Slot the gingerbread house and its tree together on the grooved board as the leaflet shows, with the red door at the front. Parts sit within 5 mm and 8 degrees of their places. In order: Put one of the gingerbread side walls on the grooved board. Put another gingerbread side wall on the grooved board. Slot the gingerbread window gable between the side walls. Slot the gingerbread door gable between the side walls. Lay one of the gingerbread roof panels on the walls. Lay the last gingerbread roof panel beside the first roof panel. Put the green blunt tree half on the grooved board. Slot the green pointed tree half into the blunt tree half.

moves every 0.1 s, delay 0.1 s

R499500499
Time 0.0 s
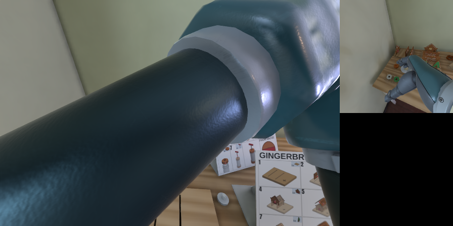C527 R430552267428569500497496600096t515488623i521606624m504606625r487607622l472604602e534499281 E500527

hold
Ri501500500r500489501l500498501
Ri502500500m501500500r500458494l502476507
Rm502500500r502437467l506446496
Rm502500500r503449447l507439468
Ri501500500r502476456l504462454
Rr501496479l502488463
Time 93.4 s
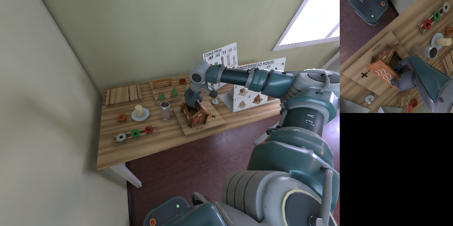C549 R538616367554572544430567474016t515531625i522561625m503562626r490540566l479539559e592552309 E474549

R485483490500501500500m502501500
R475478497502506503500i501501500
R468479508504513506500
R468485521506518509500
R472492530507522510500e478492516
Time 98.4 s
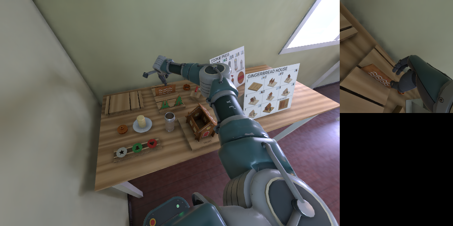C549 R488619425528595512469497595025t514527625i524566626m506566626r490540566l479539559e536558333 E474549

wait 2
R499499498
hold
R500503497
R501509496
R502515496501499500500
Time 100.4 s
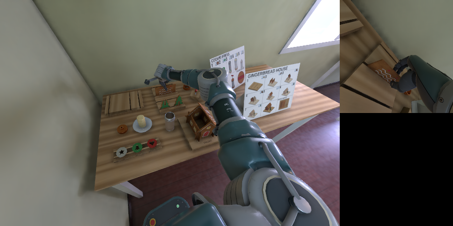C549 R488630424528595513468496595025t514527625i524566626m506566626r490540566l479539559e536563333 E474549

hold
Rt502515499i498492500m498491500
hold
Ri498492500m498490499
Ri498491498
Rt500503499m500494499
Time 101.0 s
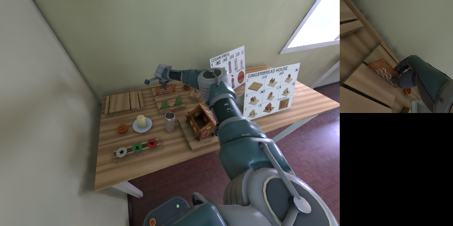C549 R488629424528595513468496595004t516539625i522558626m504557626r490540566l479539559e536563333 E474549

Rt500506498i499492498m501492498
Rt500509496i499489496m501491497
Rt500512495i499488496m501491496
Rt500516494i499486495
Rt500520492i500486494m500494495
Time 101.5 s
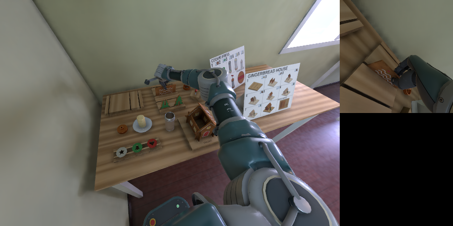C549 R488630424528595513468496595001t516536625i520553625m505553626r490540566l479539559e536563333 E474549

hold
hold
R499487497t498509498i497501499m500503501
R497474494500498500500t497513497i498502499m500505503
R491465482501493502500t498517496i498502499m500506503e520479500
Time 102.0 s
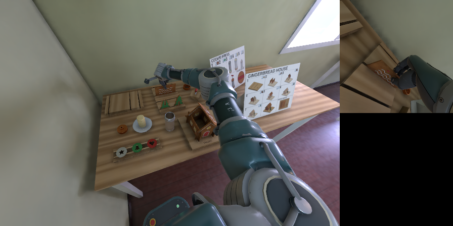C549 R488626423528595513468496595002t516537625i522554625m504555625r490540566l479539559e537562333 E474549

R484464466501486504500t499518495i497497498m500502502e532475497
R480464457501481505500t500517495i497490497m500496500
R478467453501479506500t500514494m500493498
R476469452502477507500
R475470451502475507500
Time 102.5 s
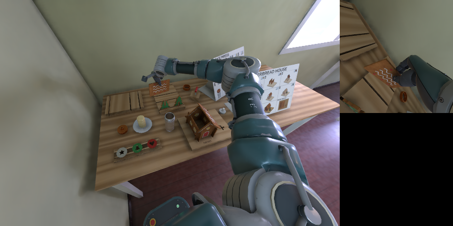C549 R478610405515596523442490581001t512543624i518558626m503560629r490540566l479539559e553552331 E474549

R476471451502473507500
R476474452502473508500e522494491
R476477453502473508500
R476479453502473508500
R476481453502473508500
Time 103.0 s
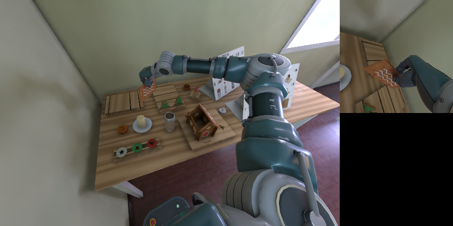C549 R465595380489595529413477544001t512542624i518558626m503560628r490540566l479539559e567548326 E474549

R476484452502473508500
R475487451502472508500
R474489450502472508500
R473492449502473508500
R472494447502474508500
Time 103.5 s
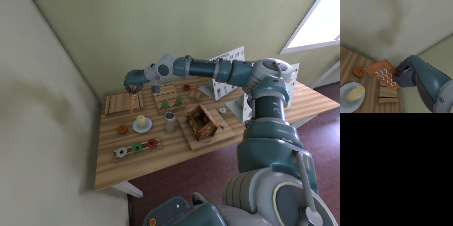C549 R452588355464591521407464497001t512542624i518558626m503560628r490540566l479539559e570552325 E474549

R471496447501475507500e484518508
R471497447501477506500e481517508
R474497452501481506500e481517507
R478498458501484505500e483514506
R483498467501489504500
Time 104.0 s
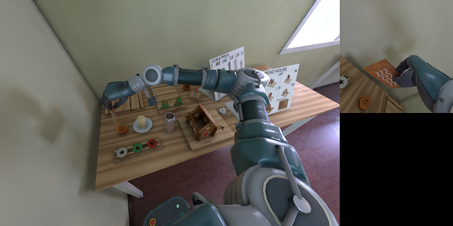C549 R437587328448585506421455459001t512542624i518558626m503560628r490540566l479539559e562561328 E474549

R487499476501493502500
R493498487500496501500
hold
hold
R500500498
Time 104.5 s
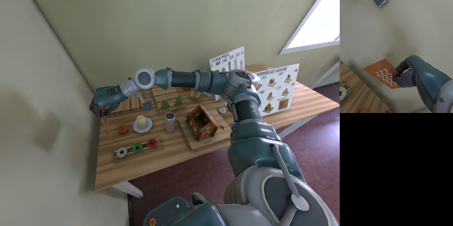C549 R433586320446584501426453452001t512542624i518558626m503560628r490540566l479539559e557562330 E474549

hold
B498496497
B496488493
B494478487
B492470482
B490463477
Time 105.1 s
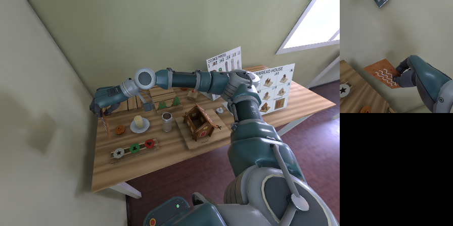C549 R434586320446584501426453452001t512542624i518558626m503560628r490540566l479539559e559563330 E474549

B488457473
B487453471
B486450469
B485449469
B485450469
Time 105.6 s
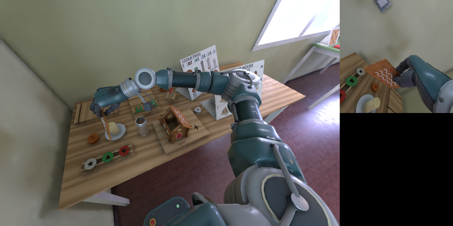C549 R434586320446584501426453452001t512542624i518558626m503560628r490540566l479539559e558563330 E474549

B485452470
B487455472
B489460475
B491467479
B492474484
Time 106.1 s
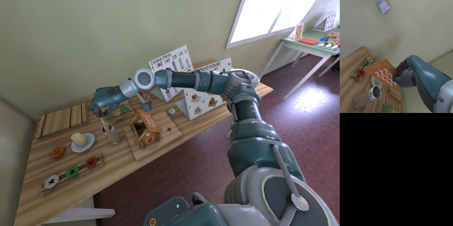C549 R433586320445584501426453452001t512542624i518558626m503560628r490540566l479539559e556562330 E474549

B495482489
B498491494
hold
hold
hold
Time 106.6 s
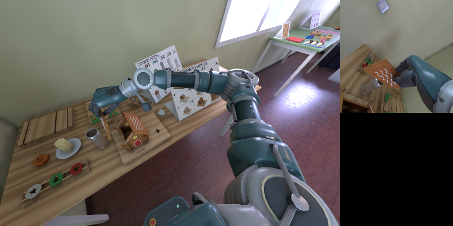C549 R432586320446584501426453452001t512542624i518558626m503560628r490540566l479539559e555562330 E474549

hold
hold
hold
hold
hold
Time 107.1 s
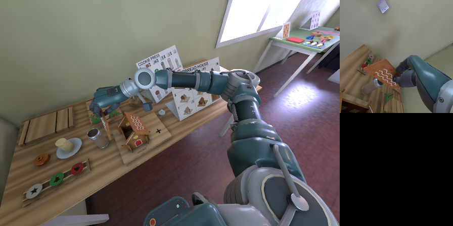C549 R433586320446584501426453452001t512542624i518558626m503560628r490540566l479539559e557563330 E474549

R501508497
R502518496501501501500
R505529496502501502500
R507534498503501502500
R508532499503501502500e511517494
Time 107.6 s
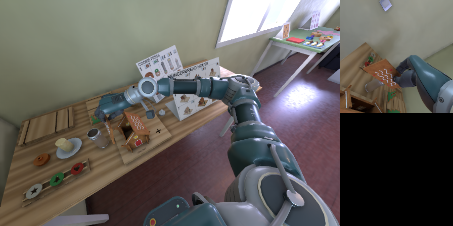C549 R435595319444583503427452452001t512542624i518558626m503560628r490540566l479539559e559567329 E474549

R509526501502501502500
R508518502501501501500
R506511502
R504505501
R502502500
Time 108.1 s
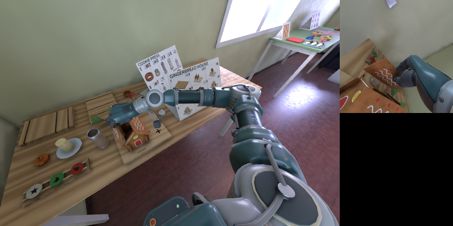C549 R439606321442582506427452452001t512542624i518558626m503560628r490540566l479539559e564574326 E474549

hold
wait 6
R499500499
hold
hold
hold
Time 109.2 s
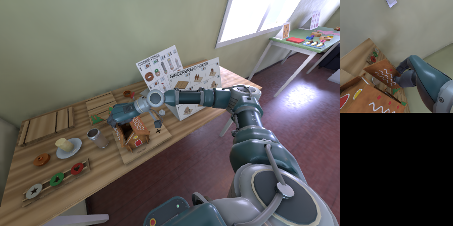C549 R439606321442582506427452452001t512542624i518558626m503560628r490540566l479539559e564575326 E474549

R501502499498502503500
R502505501496504505500
R503507501497503504500
R503506501
R503506500
R502505500
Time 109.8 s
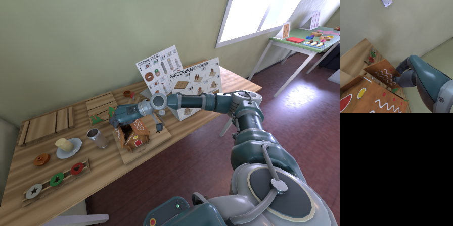C549 R440609322438579505428446456001t512542624i518558626m503560628r490540566l479539559e567579324 E474549

R501504500
R501503500
R500502499
R500502498
hold
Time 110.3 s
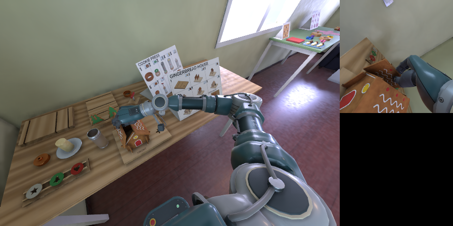C549 R441611323438579505428446456001t512542624i518558626m503560628r490540566l479539559e567581323 E474549

R499501498
hold
hold
Rt500499499
Rt501498499
Rt502499498
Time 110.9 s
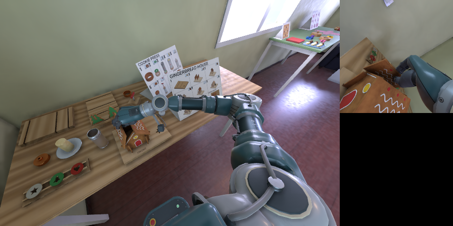C549 R441612323438579505428446456002t512541624i518557626m503559628r490540566l479539559e567581323 E474549

Rt503504497
Rt504509496m500497499
Rt505507498i499507500m500508500
Rt506507499i498508500
Rt506507501i497508500m501508499
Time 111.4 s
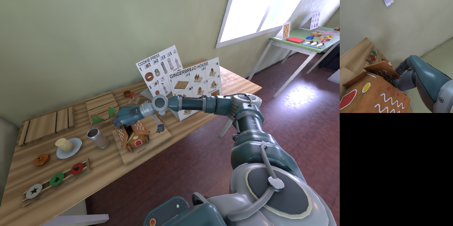C549 R441612323438579505428446456003t514537623i518554624m504556626r490540566l479539559e567581323 E474549

Rt504503502i497508499m500508500
Rt501497503i498508499m500504500
Rt499491503i500506500
Rt496493501i501502501m500498501
Rt495498499i501500501
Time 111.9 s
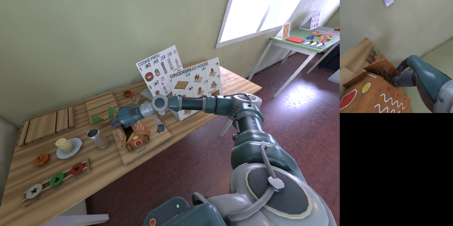C549 R441612323438579505428446456014t519538626i516566623m504568627r490540566l479539559e567582323 E474549

Ri501499500m500498500
hold
Rt499501499
hold
hold
R503497501
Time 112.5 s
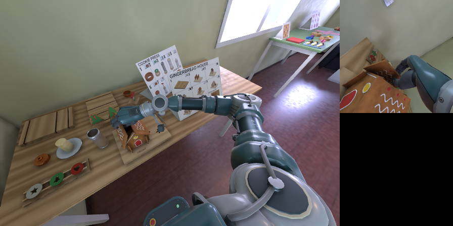C549 R441612323438579505428446456014t514536624i517565624m504566627r490540566l479539559e567582323 E474549

R506495503
R508494504
R507494503
R505494503
R504495502
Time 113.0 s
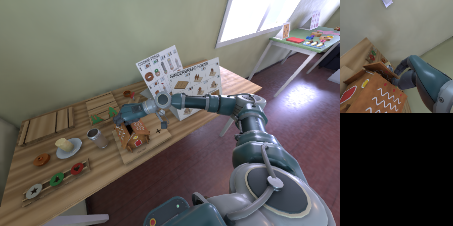C549 R444610325438579505428446456014t514536624i517565624m504566627r490540566l479539559e570581322 E474549

R503497501
R503497501
R504496501
R504495502e504496499
R503493501e503495500
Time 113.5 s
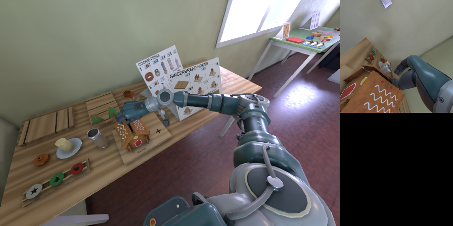C549 R446607327438579505428446456014t514537624i517565624m504566627r490540566l479539559e572580321 E474549

R501489500i502501501m500500499e501494501
R499484498i503501501m500501499e500493502
R497482497i503501501e500493502
R498488497e500496501
Re501498500
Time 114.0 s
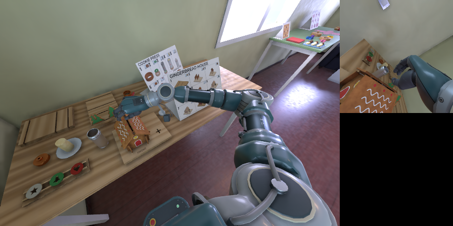C549 R447600327438579505428446456015t514537624i520567625m504567626r490540566l479539559e572576322 E474549

hold
hold
hold
Re499508498
R499499498e500516496
R499499498499500500500e498518496
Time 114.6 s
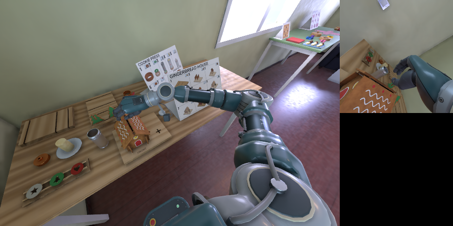C549 R447600327438579505428446456015t514537624i520567625m504567626r490540566l479539559e572577322 E474549

Re498519495
R495497501499501500500t501491500i503499500m503499499e494515498
R487493504497504499500e488506504
R475494508493510497500e480496511
R463500513488516495500
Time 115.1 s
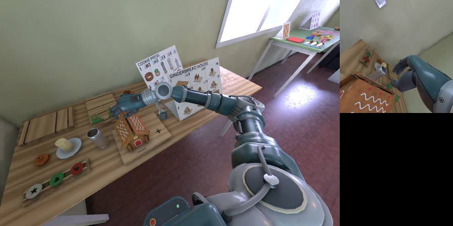C549 R443598329439579504426445462022t514529624i523566625m506566625r490540566l479539559e569584321 E474549

R458505517485520494500
R458508517485522493500
R461508515485522493500
R463508513484522494500
R465509514484523494500
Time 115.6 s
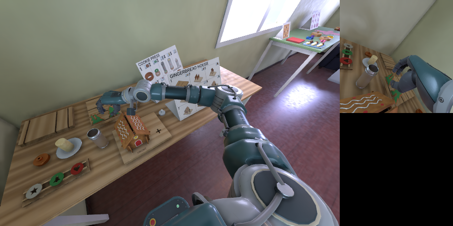C549 R423602337451587501413451506023t514528624i523566625m506566625r490540566l479539559e551577329 E474549

R465509515484524493500
R465510514484523493500
R464510514485523493500
R463512515485523493500
R462513516484522493500
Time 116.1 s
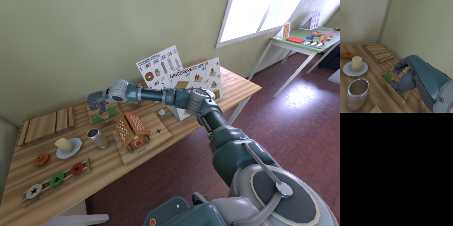C549 R406607345460591493419468550023t514528624i523566625m506566625r490540566l479539559e528581330 E474549

R463515515485521494500e446493490
R464516514487519494500e448489487
R472516512491515495500
R482514507494510497500
R492510503497506498500
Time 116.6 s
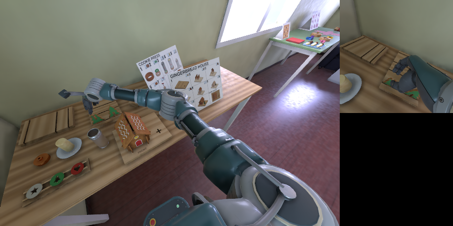C549 R387616353466592482442494581023t514528624i523566625m506566625r490540566l479539559e502579324 E474549

R497505500499503499500
R499502499
hold
R500500499500500500500
hold
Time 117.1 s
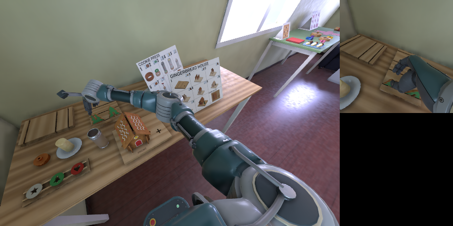C549 R386618354466592481445496583023t514528624i523566625m506566625r490540566l479539559e497579322 E474549

hold
hold
R502507500
R504515501500501500500
R504522500
R502523499
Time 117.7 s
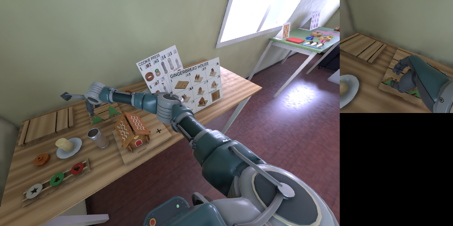C549 R387622355466592481445497584023t514528624i523566625m506566625r490540566l479539559e498581322 E474549

R500525498
R500524498
R500520498
R500515499
R500508498
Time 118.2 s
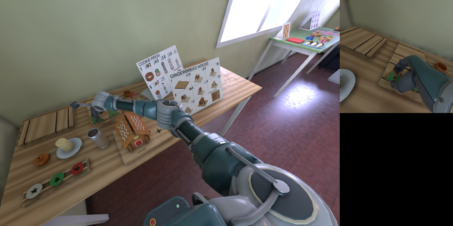C549 R387634355465592481445497584023t514528624i523566625m506566625r490540566l479539559e498587319 E474549

hold
hold
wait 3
R501499500
hold
hold
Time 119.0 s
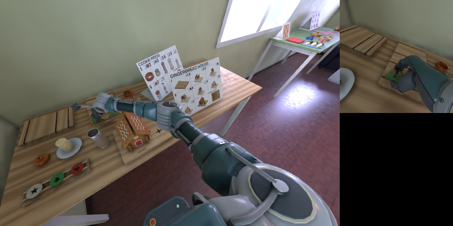C549 R387636355466592481445497584023t514528624i523566625m506566625r490540566l479539559e497588319 E474549

hold
Rt502513499i498492500m497492501
hold
Ri498492500m498491500
Rt500505500i499491499m500494499
Rt500503500
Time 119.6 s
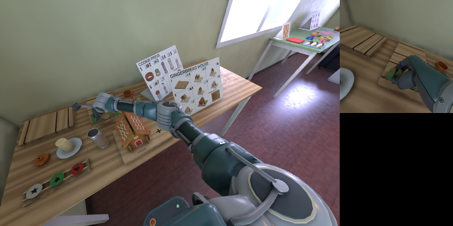C549 R387636355465592481445497584005t516539624i521559625m504558626r490540566l479539559e497588319 E474549

Rt499505500i499489498m501494499
Rt499509498i499487495m501493498
Rt500512497i499485494m500493498
Rt500516494i499489495m500494497
Rt501521492i499492496
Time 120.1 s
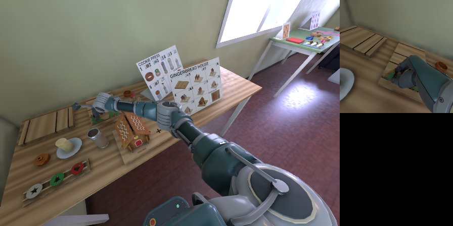C549 R387635355465592481445497584001t515536626i521552625m504553626r490540566l479539559e497588319 E474549

Rt501523491i498495497m500497497
hold
hold
R500500498
hold
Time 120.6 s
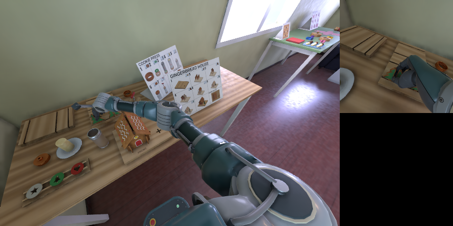C549 R387635355465592481445497584001t515540624i520556625m503556626r490540566l479539559e497588319 E474549

R500501498
hold
hold
R500492498e500494502
R500481498e501489505
R500468499e501484507
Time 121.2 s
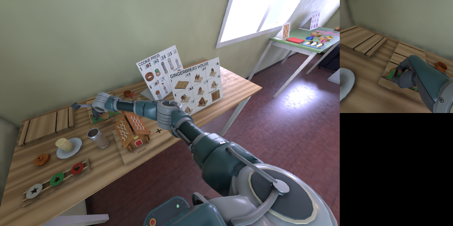C549 R387634355466592481445497584001t515541624i519557626m503556626r490540566l479539559e498587319 E474549

R500461499
R499460498
R499464498
R500471499
R500479499
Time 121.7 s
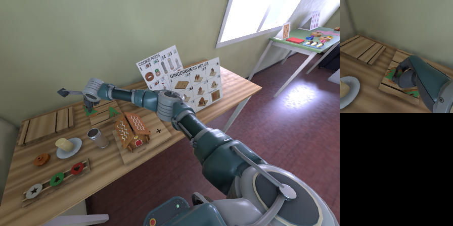C549 R387615355465592481446497584001t515541624i519557626m503556626r490540566l479539559e499579323 E474549

R500489499
hold
R500499498
hold
R501498499
R507490501
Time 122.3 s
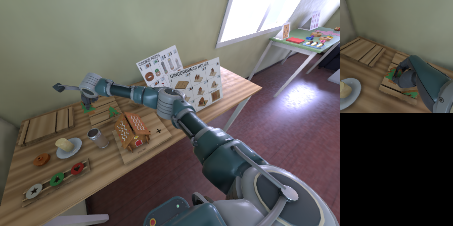C549 R387611355466592481445497584001t515541624i519557626m503556626r490540566l479539559e499576323 E474549

R516480504501500500500
R529471509502500499500e525486513
R541468512502500498500e535485515
R549468513501500497500e540486514
R552471511501499497500e543487512
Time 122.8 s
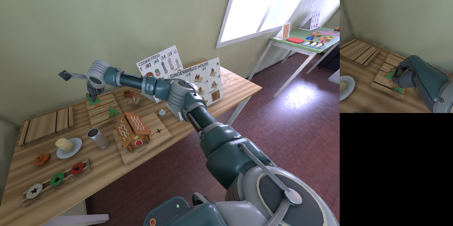C549 R401598359467593484446495584001t515541624i519557626m503556626r490540566l479539559e509572329 E474549

R555477505502499497500
R558485498502499497500
R559494490502499497500
R559501483502499496500
R557507478502499496500
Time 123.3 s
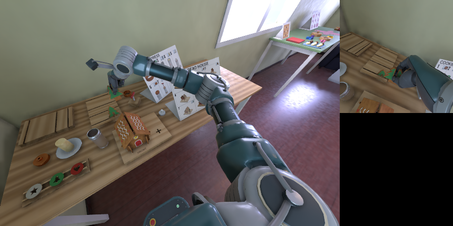C549 R432590360472595487445495583001t515541624i519557626m503556626r490540566l479539559e536568333 E474549

R555511475502499497500e556503489
R553517473502499496500e554502486
R552521473502499496500
R549528473502498496500
R545533475502499497500
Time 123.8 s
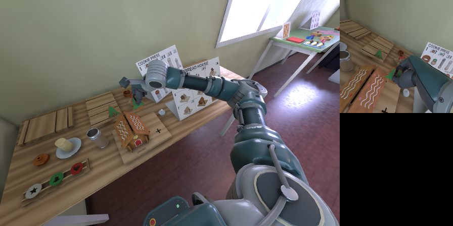C549 R461598347477597492443494582001t515541624i519557626m503556626r490540566l479539559e565570326 E474549

R538541478502499497500
R531547482501499497500
R520547488501499497500
R510542493e510508490
R503532495
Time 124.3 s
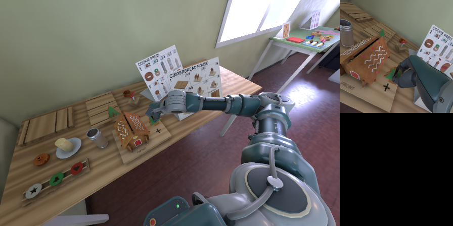C549 R477621339482598495442494581001t515541624i519557626m503556626r490540566l479539559e583575315 E474549

R501521497
R500511498
R500504499
R500501499
hold
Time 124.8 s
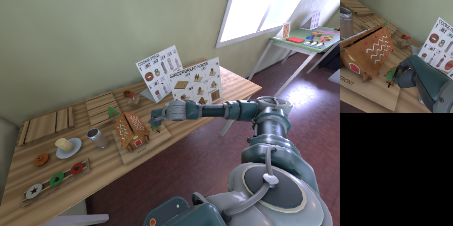C549 R478630339482598494442494581001t515541624i519557626m503556626r490540566l479539559e584578314 E474549

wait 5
R499499499
hold
R499499499
hold
hold
R499499498503499501500
R499499498505499501500
R499499498504499501500
